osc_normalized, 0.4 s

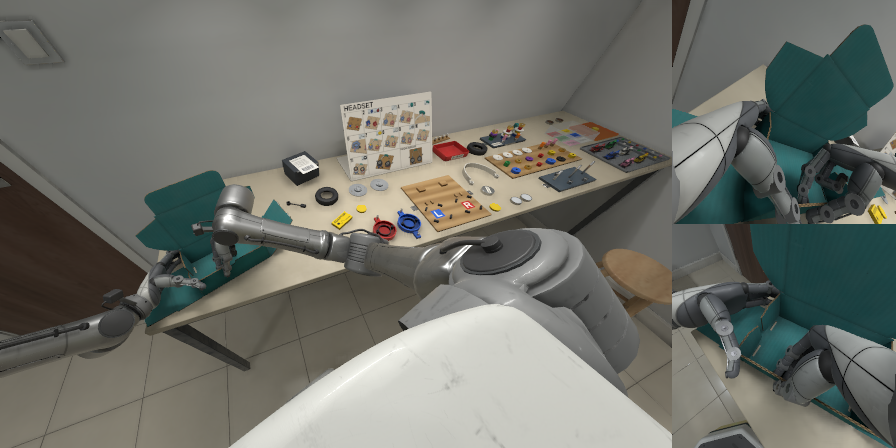R 559 43 46, -48 30 -82, 88 23 -42, 2, tips 17 39 133, 26 57 135, 7 58 134, -11 47 60. L 614 100 64, 6 -96 -27, -98 -11 19, 104, tips 6 36 117, 25 -136 117, 6 -135 118, -11 -136 116. Base. Camera 117 -42 628, 54 -37 -76, -56 -83 0

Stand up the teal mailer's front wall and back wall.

[0.005, -0.002, 0.040, 0.000, 0.000, 0.000, 0.90, 0.005, -0.046, 0.011, 0.006, 0.019, 0.006, 0.000, 0.012, 0.001, 0.000, 0.000, 0.000, 0.000, 0.000, 0.000, 0.000, 0.000, 0.000, -1.00, 0.001, 0.044, -0.029, 0.001, -0.015, -0.009, 0.000, -0.003, 0.004, 0.000, 0.008, -0.002, 0.000, 0.000, 0.000]
